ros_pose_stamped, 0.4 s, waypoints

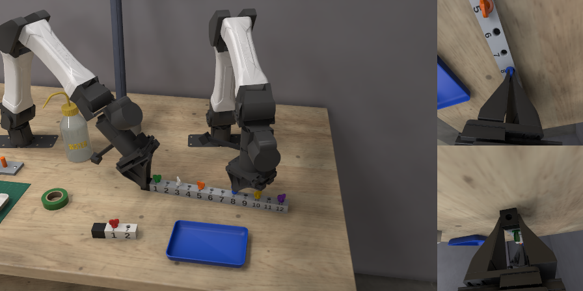R 279 94 20, 15 59 -79, -97 25 0, 25. L 334 327 46, 1 -1 -100, -73 69 -1, 2. Camera 1117 256 710, -82 3 -57, 3 100 1
right_pose: {position: {x: 0.2786, y: 0.0941, z: 0.0196}, orientation: {x: -0.580, y: 0.747, z: 0.198, w: 0.257}}
right_gripper: {position: 0.0247}
left_pose: {position: {x: 0.3345, y: 0.3270, z: 0.0456}, orientation: {x: -0.395, y: 0.919, z: -0.005, w: 0.001}}
left_gripper: {position: 0.0025}

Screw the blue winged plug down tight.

right_pose: {position: {x: 0.2787, y: 0.0941, z: 0.0196}, orientation: {x: -0.580, y: 0.747, z: 0.199, w: 0.257}}
right_gripper: {position: 0.0143}
left_pose: {position: {x: 0.3346, y: 0.3266, z: 0.0455}, orientation: {x: 0.043, y: 0.999, z: -0.002, w: 0.002}}
left_gripper: {position: 0.0000}
